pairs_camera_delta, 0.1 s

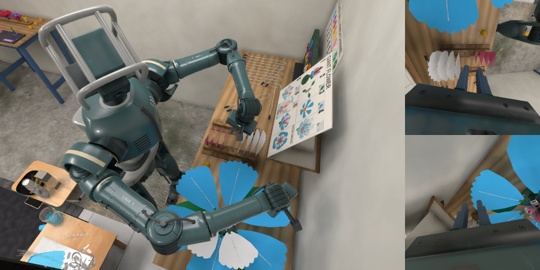R 283 233 792, 41 30 86, -68 73 7, 20. L 143 -11 969, -11 40 91, -87 -49 11, 17. Base. Camera 1877, -3 -59 -81

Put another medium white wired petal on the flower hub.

R: position x=-1 y=+0 z=-1 rotation rx=+0.0 ry=+0.1 rz=+0.0 | L: position x=-1 y=+0 z=+0 | base forward=+18 left=+2 turn_left=+3.0
